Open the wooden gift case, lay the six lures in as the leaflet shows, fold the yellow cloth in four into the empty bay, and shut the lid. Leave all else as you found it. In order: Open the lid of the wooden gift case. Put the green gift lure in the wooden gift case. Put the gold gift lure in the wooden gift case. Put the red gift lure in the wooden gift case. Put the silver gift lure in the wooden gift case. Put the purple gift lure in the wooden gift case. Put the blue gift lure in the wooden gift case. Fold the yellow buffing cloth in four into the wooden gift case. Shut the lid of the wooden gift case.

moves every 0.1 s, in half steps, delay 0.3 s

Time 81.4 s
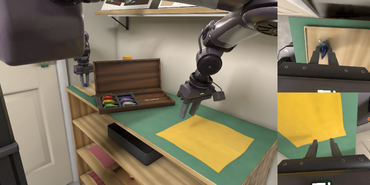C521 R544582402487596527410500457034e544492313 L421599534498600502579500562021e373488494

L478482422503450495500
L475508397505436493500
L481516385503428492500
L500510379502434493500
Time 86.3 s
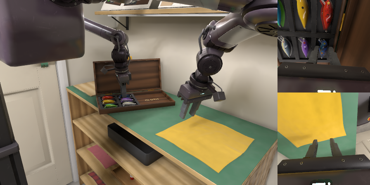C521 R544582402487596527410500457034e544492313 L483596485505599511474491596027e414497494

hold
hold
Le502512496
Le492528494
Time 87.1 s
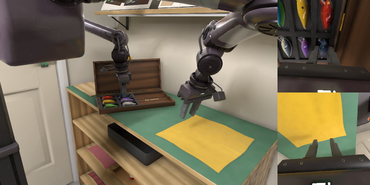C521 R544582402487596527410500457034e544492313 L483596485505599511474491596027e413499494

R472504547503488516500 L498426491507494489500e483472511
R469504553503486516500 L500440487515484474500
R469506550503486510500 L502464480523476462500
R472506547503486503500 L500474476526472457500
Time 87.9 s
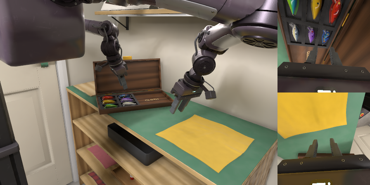C521 R536584416473593526417491445034e547498327 L484581480528591530454486588033e400502495

R489506518498492489500 L505482478507478465500
R494502508499496493500 L504486483502484472500
L507488484499484474500
L509486477495480470500
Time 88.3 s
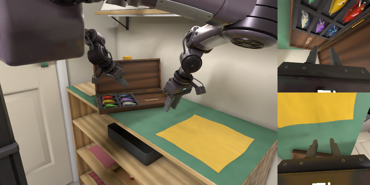C521 R532586424479595523422498438034e548499337 L485577474548572550432495573033e395503495

L511488472491476465500
L513490473487476466500
L513494476482478473500
L510496481483482480500
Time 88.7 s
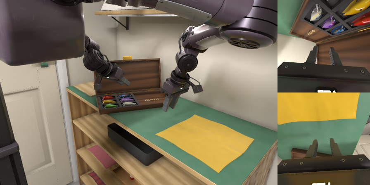C521 R532586425481596522423500436034e548500338 L487574469555560558421515560033e411492496

L510498481483484486500
L516500476473480487500
L520502475467474486500
L522504479465474490500
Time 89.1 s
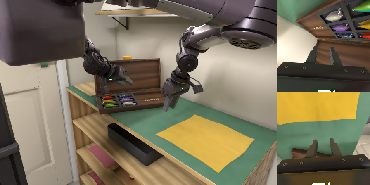C521 R532586425481596523423500437034e548500338 L490572465557556560418534546033e415494495

L520504483469478495500
L512506490476484500500
R499500498 L512504490479486500500
L517504486474482501500
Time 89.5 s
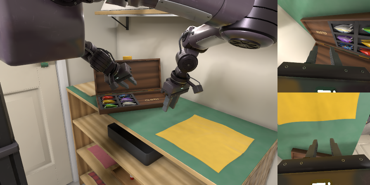C521 R532586425481596523423500437034e548500338 L495573459551565556416550520033e405512490

L521506485467476505500
L521512485462470511500
L522514486457466518500
L524514485456466522500
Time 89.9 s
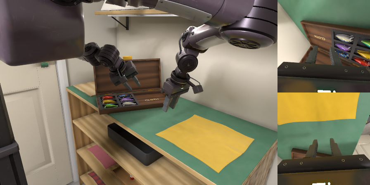C521 R532586425481596523423500437034e548500338 L498574457544576548414551498033e397532477

L524514485457466524500
L523512483460468524500
L520510483463472521500
L515504487472478516500
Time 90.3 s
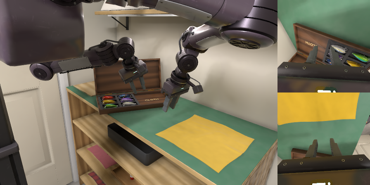C521 R532586425481596523423500437034e548500338 L504578453523593529413533463033e404550447

L509500489481486511500
L503500495491492505500
L500498500497498500500
hold
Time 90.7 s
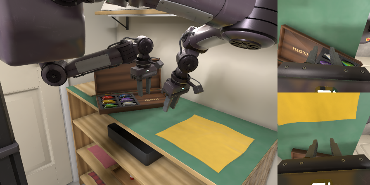C521 R532587425481596523423500437034e548500338 L509580450503600504421505439033e421550433

hold
hold
hold
R496498501
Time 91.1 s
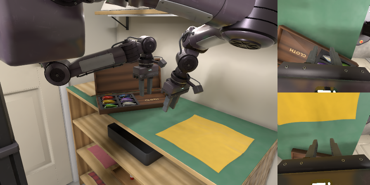C521 R532586425481596523423500437034e548500338 L510580449500600499423500437033e424549431

hold
R496498501
hold
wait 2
Le505498512
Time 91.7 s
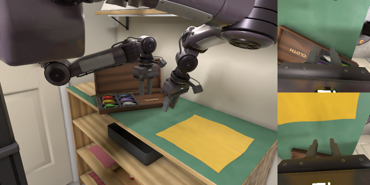C521 R531586425481596523423500437034e548500339 L510580449501600500423500437033e424549432

hold
Le507494520
hold
Le508494519
hold
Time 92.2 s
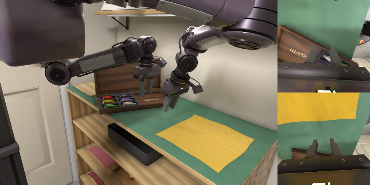C521 R531586425481596523423500437034e548500339 L510580449501600499423500437033e424549435

hold
hold
B500498500
B499492500
